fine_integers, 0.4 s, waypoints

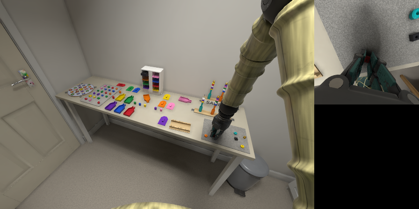R 675 -282 826, 1 0 -100, -70 -71 0, 15. Camera 136 12 1455, 78 11 -62, 14 -99 0
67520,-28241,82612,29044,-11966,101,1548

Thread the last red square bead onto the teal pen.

68189,-27977,85772,29093,-11810,99,0
